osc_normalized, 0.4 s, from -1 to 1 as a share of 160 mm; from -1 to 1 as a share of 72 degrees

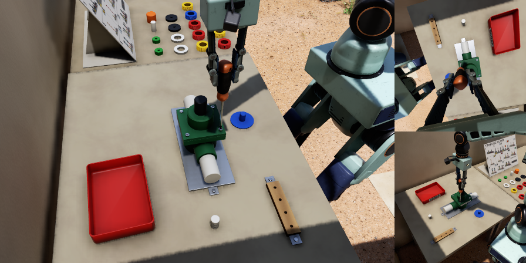R 439 14 272, -1 1 -100, 99 -16 -1, 32. Base. Camera 726 516 717, -27 -62 -74, -92 40 1

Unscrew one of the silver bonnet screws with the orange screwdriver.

[-0.005, 0.004, 0.007, 0.000, -0.004, 0.655, 0.65, 0.000, 0.000, 0.000]
